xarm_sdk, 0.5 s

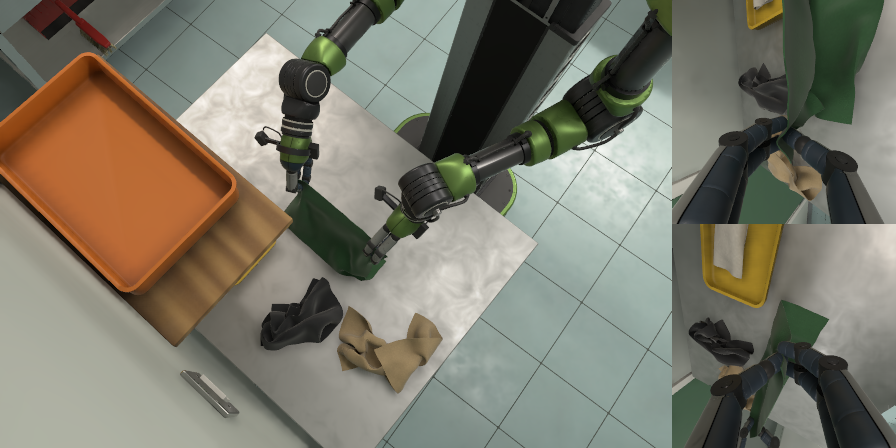R 459 -137 979, 24 20 -95, -87 -39 -30, 0, tips 0 -4 144, 12 2 147, -12 0 147. L 465 77 966, 66 -10 -75, -74 8 -66, 0, tips 0 6 145, 12 -4 148, -12 -4 147. Base. Camera 729 210 2141, -21 -19 -96, -66 75 0
right.set_servo_cartesian([459.5, -136.7, 978.8, -162.5, 4.6, -64.1])
right.set_gripper_position(0)
right.move_thumb(0.0, -4.3, 143.7)
right.move_index(11.5, 2.0, 146.8)
right.move_middle(-11.5, 0.4, 146.7)
left.set_servo_cartesian([465.1, 77.3, 965.7, -138.3, -1.3, -97.6])
left.set_gripper_position(0)
left.move_thumb(0.0, 6.2, 145.0)
left.move_index(11.5, -4.3, 147.8)
left.move_middle(-11.5, -4.3, 147.0)
base.move(0.0, 0.0, 0.0)

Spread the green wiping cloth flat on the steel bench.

right.set_servo_cartesian([408.9, -135.7, 925.8, -162.9, 4.1, -63.2])
right.move_thumb(0.0, 17.3, 131.1)
right.move_index(11.5, -19.1, 135.0)
right.move_middle(-11.5, -19.1, 135.3)
left.set_servo_cartesian([417.4, 78.6, 917.6, -138.7, -0.3, -95.0])
left.move_thumb(0.0, -18.8, 130.1)
left.move_index(11.5, 18.4, 135.2)
left.move_middle(-11.5, 17.5, 135.6)
base.move(0.1, 0.0, 0.0)
